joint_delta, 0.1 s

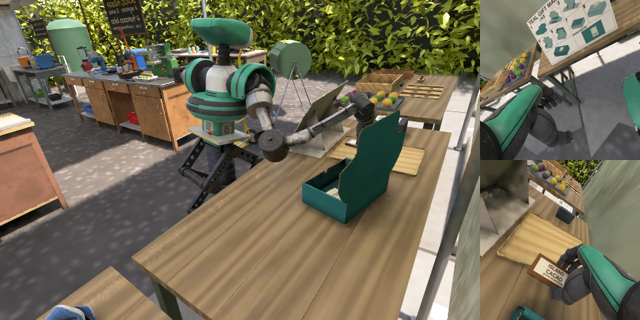R joints -34 42 71 108 84 -83 -28, 284 -578 126, 0 7 -100, 100 5 0, 45, tips 15 17 124, 21 78 125, 4 78 125, -13 78 122, -28 75 109. L joints 29 87 -22 126 104 -57 -28, 408 241 143, -1 -1 -100, -50 86 0, 62, tips 15 -9 124, 21 -85 125, 4 -85 125, -13 -86 122, -27 -88 109. Torso joints 215. Base. Camera -696 -1080 618, 52 72 -46, 78 -63 -9

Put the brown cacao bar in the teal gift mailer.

R480448567493514456448485t499514498i500493500m500495499r500497500l500500500 L500501500500501501500501t500500500i500500500m500500500r500500500 B500500500
